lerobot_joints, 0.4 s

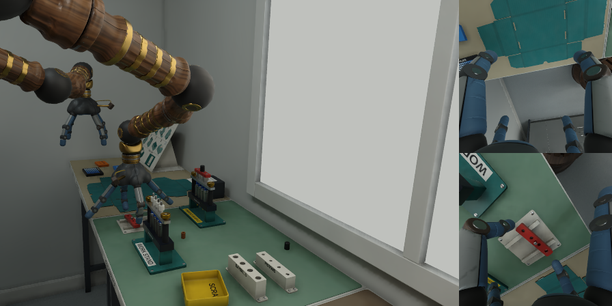R joints 16 71 -109 82 73 -69 10, 657 28 50, 0 0 -100, 47 88 0, 119, tips 0 -69 179, 144 0 160, 0 69 179, -144 0 160. L joints -12 65 63 64 -55 -100 47, 823 448 239, 0 0 -100, 0 -100 0, 195, tips 0 110 179, 110 0 179, 0 -110 179, -110 0 179. Torso joints 535. Camera -233 -817 520, 87 46 -20, 47 -88 4
{"right_j1.pos": 16.3, "right_j2.pos": 71.2, "right_j3.pos": -109.4, "right_j4.pos": 81.6, "right_j5.pos": 72.6, "right_j6.pos": -69.0, "right_j7.pos": 10.1, "right_grip.pos": 61, "right_thumb_x.pos": 0.0, "right_thumb_y.pos": -69.1, "right_thumb_z.pos": 179.1, "right_index_x.pos": 143.6, "right_index_y.pos": 0.3, "right_index_z.pos": 159.8, "right_middle_x.pos": -0.1, "right_middle_y.pos": 69.0, "right_middle_z.pos": 178.8, "right_ring_x.pos": -143.7, "right_ring_y.pos": -0.2, "right_ring_z.pos": 159.7, "left_j1.pos": -11.7, "left_j2.pos": 64.6, "left_j3.pos": 63.3, "left_j4.pos": 63.7, "left_j5.pos": -55.0, "left_j6.pos": -99.8, "left_j7.pos": 47.3, "left_grip.pos": 100, "left_thumb_x.pos": 0.0, "left_thumb_y.pos": 109.7, "left_thumb_z.pos": 178.9, "left_index_x.pos": 109.8, "left_index_y.pos": 0.0, "left_index_z.pos": 178.8, "left_middle_x.pos": 0.0, "left_middle_y.pos": -109.8, "left_middle_z.pos": 178.8, "left_ring_x.pos": -109.8, "left_ring_y.pos": 0.0, "left_ring_z.pos": 178.8, "t1.pos": 535.4}

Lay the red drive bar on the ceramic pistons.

{"right_j1.pos": 16.5, "right_j2.pos": 71.2, "right_j3.pos": -109.5, "right_j4.pos": 81.6, "right_j5.pos": 72.6, "right_j6.pos": -69.0, "right_j7.pos": 10.0, "right_grip.pos": 61, "right_thumb_x.pos": 0.0, "right_thumb_y.pos": -69.3, "right_thumb_z.pos": 179.2, "right_index_x.pos": 146.9, "right_index_y.pos": 0.3, "right_index_z.pos": 156.5, "right_middle_x.pos": -0.1, "right_middle_y.pos": 69.5, "right_middle_z.pos": 178.9, "right_ring_x.pos": -146.9, "right_ring_y.pos": -0.2, "right_ring_z.pos": 156.5, "left_j1.pos": -11.7, "left_j2.pos": 64.6, "left_j3.pos": 63.3, "left_j4.pos": 63.7, "left_j5.pos": -55.0, "left_j6.pos": -99.8, "left_j7.pos": 47.3, "left_grip.pos": 100, "left_thumb_x.pos": 0.0, "left_thumb_y.pos": 109.7, "left_thumb_z.pos": 178.9, "left_index_x.pos": 109.8, "left_index_y.pos": 0.0, "left_index_z.pos": 178.8, "left_middle_x.pos": 0.0, "left_middle_y.pos": -109.8, "left_middle_z.pos": 178.8, "left_ring_x.pos": -109.8, "left_ring_y.pos": 0.0, "left_ring_z.pos": 178.8, "t1.pos": 535.4}
